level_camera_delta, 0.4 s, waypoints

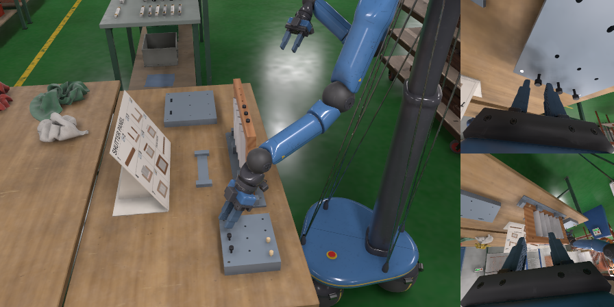R 232 640 1634, -45 68 -58, 79 0 -61, 45. L -29 907 898, -45 87 -21, 43 0 -90, 30. Base. Camera 982, -1 59 81, 100 2 0

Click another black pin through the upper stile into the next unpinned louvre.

R500500500 L500500500500500500470 B500500500
